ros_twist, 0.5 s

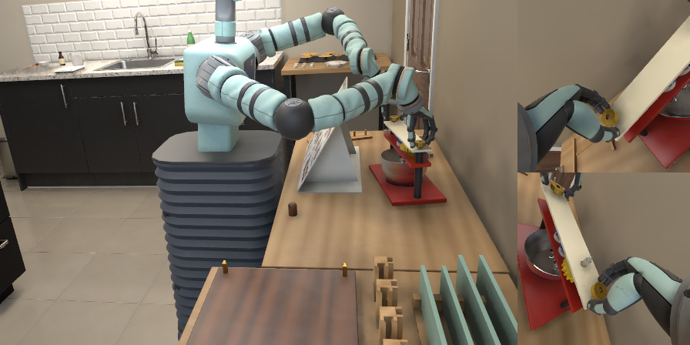R 585 -218 178, 0 -1 -100, 77 63 -1, 36, tips 13 15 105, 20 64 105, 5 64 105. L 542 37 177, 0 -1 -100, -100 -9 0, 35, tips 12 -16 105, 20 -63 105, 6 -64 105. Base. Camera 391 -1502 605, -17 91 -36, 98 16 -7

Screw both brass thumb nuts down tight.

right_twist: {linear: {x: 0.000, y: 0.000, z: 0.000}, angular: {x: 0.01, y: 0.00, z: 1.12}}
right_gripper: {position: 0.036}
right_thumb: {thumb_x: 0.000, thumb_y: 0.000, thumb_z: 0.000}
right_index: {index_x: 0.000, index_y: 0.000, index_z: 0.000}
right_middle: {middle_x: 0.000, middle_y: 0.000, middle_z: 0.000}
left_twist: {linear: {x: 0.001, y: -0.002, z: 0.000}, angular: {x: 0.01, y: 0.00, z: 1.26}}
left_gripper: {position: 0.035}
left_thumb: {thumb_x: 0.000, thumb_y: 0.000, thumb_z: 0.000}
left_index: {index_x: 0.000, index_y: 0.000, index_z: 0.000}
left_middle: {middle_x: 0.000, middle_y: 0.000, middle_z: 0.000}
cmd_vel: {linear: {x: 0.000, y: 0.000}, angular: {z: 0.000}}
